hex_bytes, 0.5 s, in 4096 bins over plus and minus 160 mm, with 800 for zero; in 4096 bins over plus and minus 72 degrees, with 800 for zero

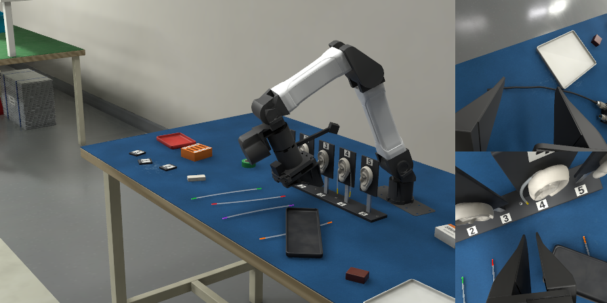R 223 629 1633, 39 90 18, 44 -1 -90, 15. L 506 574 967, -72 67 16, 8 -15 99, 75. Camera 699, 0 32 95, 100 1 0

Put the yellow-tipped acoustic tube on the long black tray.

9638189E781791A80ACB2800800800800800800000
